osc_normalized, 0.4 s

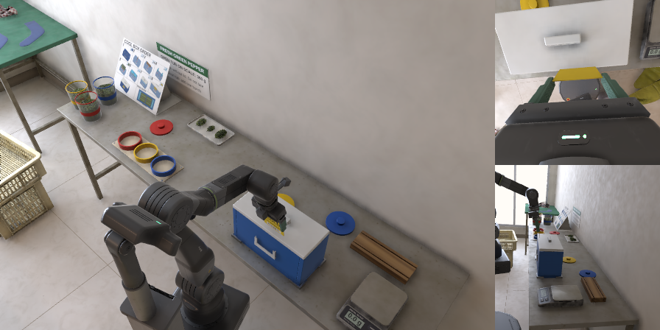R 343 -124 1103, 21 -7 -98, -30 -95 0, 92. Base. Camera -484 -436 2261, 63 31 -71, 44 -90 0

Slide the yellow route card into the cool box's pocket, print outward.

[-0.047, 0.179, -0.382, -0.007, -0.021, -0.003, -0.63, 0.000, 0.000, 0.000]
